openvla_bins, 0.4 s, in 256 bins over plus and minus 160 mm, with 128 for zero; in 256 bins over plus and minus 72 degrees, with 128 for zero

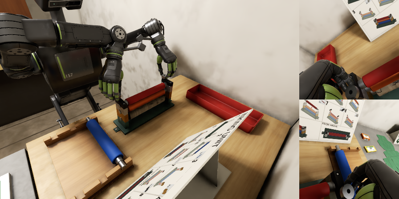R -129 -20 586, -3 80 60, -9 59 -80, 21, tips 16 31 123, 21 68 126, 4 66 124, -12 63 122, -28 65 110. L 72 -126 729, -4 80 61, -72 -44 53, 19, tips 14 -33 122, 21 -68 125, 4 -66 124, -12 -63 122, -28 -65 109. Base. Camera 1321, 3 -80 -60

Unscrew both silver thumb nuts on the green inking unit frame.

127 128 127 131 60 77 14 130 140 121 128 119 124 129 122 126 128 126 128 128 126 128 128 128 126 131 61 77 11 126 138 139 128 122 132 128 124 130 128 128 128 128 128 128 128 128 128
